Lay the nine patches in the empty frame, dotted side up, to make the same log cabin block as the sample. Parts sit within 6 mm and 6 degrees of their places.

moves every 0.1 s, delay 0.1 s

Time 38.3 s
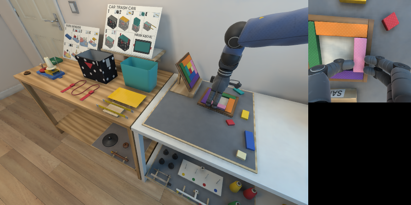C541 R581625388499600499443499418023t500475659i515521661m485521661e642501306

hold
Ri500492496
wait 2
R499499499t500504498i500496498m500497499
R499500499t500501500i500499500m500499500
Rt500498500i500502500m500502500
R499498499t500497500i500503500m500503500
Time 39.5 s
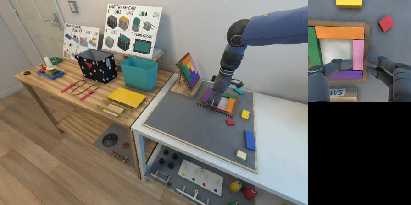C541 R582621385499600500438499421036t500468659i515527661m485527661e644500304

R522484446500534499500e538500457
R524492443500539500500e540506455
R525498442499541500500e539510454
R525499441499542500500e536512453
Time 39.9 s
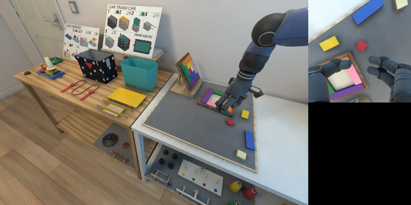C541 R591615364499600501408500461040t500468658i515531661m485531661e658498287

R524502441499541500500e534513451
R523505443499540500500e530514453
R519513452498536500500e521506461
R514518464498529500500e513503473
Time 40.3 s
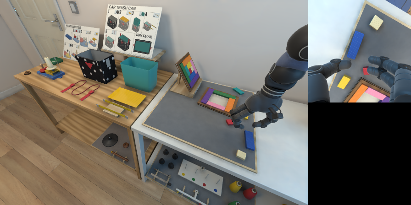C541 R601617340500600502402499518040t500468658i515531661m485531661e672503266

R508520479499518500500e507507487
R503517491
R500510498499502500500
hold
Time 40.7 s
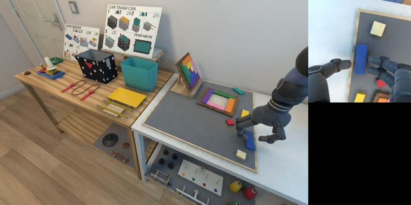C541 R604625333500600501408499539040t500468658i515531661m485531661e676505259

hold
hold
hold
hold
R497501500
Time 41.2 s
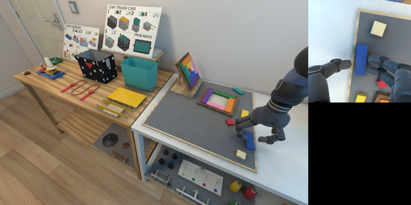C541 R604625332500600500408500540040t500468658i515531661m485531661e676505260

R495502501501500499500
R495503501
R496503501
R498503500
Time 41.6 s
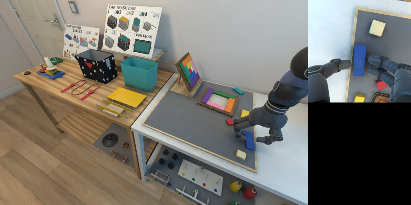C541 R603627333500600500408500540040t500468658i515531661m485531661e675505261

hold
R499500499
hold
hold
hold
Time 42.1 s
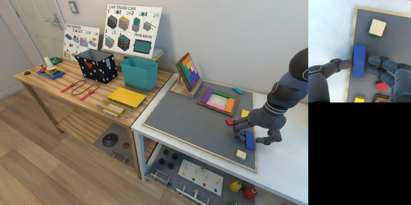C541 R602628333500600501408500540040t500468658i515531661m485531661e675506262

Rt500508500i500494499m500494499
R499499500
hold
R499500499i500495500m500495500
Ri500495500m500495500
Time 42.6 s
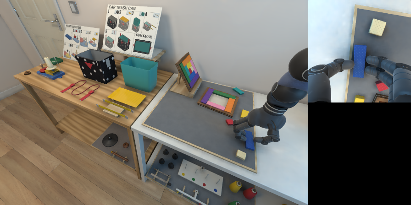C541 R602628333500600501408500540027t500475658i515525660m485525660e675506262

Rt500501500m500495500
R499498500t500498500i500500501m500499500
Rt500501498i500499499m500499499
Ri500499499m500499499
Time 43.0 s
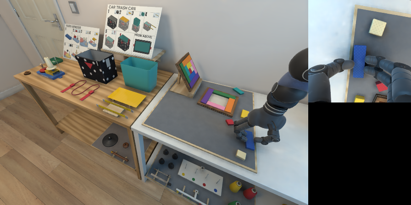C541 R602628333500600501408500540024t500475659i515522660m485522660e675506262

Rt500503499i500497499m500497499
R499497500t500504499i500497499
R498485502m500496499
R497472508t500505499i500496499
